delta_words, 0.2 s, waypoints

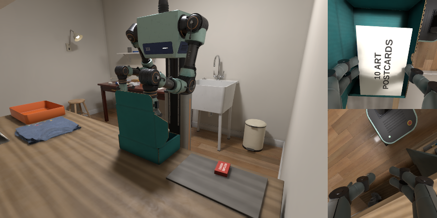R -290 331 1224, 0 100 0, 39 0 -92, 26, tips 0 -22 145, 12 21 147, -12 21 147. L -63 322 755, 0 100 0, 59 0 81, 84, tips 0 51 146, 12 -50 147, -12 -50 147. Base. Camera 1230, -1 29 96, 100 2 0

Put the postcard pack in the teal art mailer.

R right 0 tipaway 0 open 1t500499501i500500500m500500500 L right 0 tipaway 0 close 14t500483499i500513500m500512500
